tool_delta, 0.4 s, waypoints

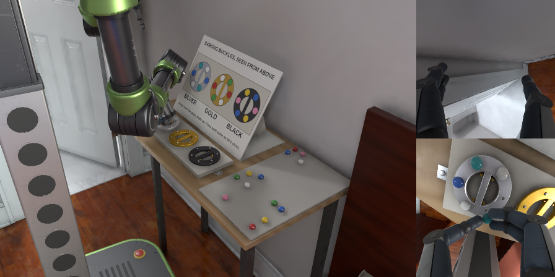R -175 705 1202, 0 100 0, 87 0 -49, 8, tips 0 -13 130, 12 13 131, -12 13 132. L -302 490 1813, 9 66 75, 16 73 -66, 126, tips 0 75 145, 12 -74 147, -12 -74 147. Base. Camera 749, 0 54 84, 100 1 0

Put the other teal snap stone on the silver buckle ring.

R501499511500500500492t500502499i500498499m500496498 L500500500500500500500 B500500500
